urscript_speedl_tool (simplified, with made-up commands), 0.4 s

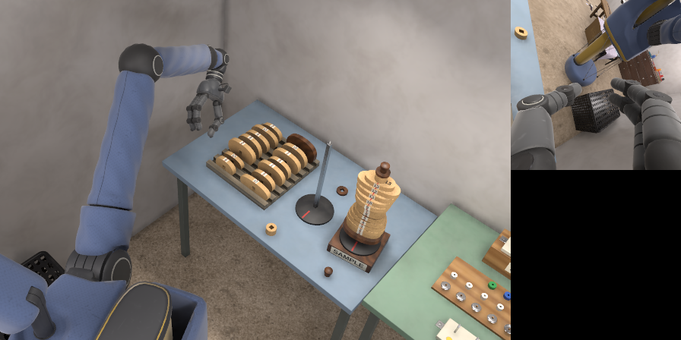R -93 1325 1428, -14 51 -85, -68 -67 -29, 49, tips 0 -37 176, 15 35 178, -15 35 178. Base. Camera 1645, 5 73 68, 100 -7 0

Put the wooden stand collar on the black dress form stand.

speedl(in_tool([0.113, -0.200, -0.057, 0.23, 0.17, -0.09]), a=5)
rq_move(173)
set_thumb([0.000, 0.000, 0.000])
set_index([0.000, 0.000, 0.000])
set_middle([0.000, 0.000, 0.000])
set_base([0.000, 0.000, 0.000])
